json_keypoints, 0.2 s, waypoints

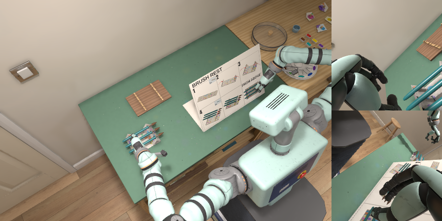R 372 -238 149, 0 0 -100, -5 100 0, 22, tips 13 22 104, 18 57 105, 4 56 105. L 469 425 151, 34 0 -94, -94 -3 -34, 13, tips 14 -21 90, 14 -57 92, 6 -36 62. Base. Camera 35 506 1285, 39 -22 -89, -55 -83 -4
{"right": {"points": [371.7, -238.6, 268.6, 372.9, -259.2, 148.5, 370.7, -217.4, 148.6], "thumb": [12.7, 22.2, 104.4], "index": [17.9, 56.7, 105.3], "middle": [3.8, 56.5, 104.9]}, "left": {"points": [428.3, 425.5, 263.9, 453.9, 425.0, 145.5, 484.6, 426.0, 156.6], "thumb": [13.9, -21.4, 90.4], "index": [14.4, -57.2, 91.6], "middle": [5.6, -36.2, 62.0]}, "base": [0.0, 0.0, 0.000]}

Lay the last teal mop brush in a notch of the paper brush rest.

{"done": true}
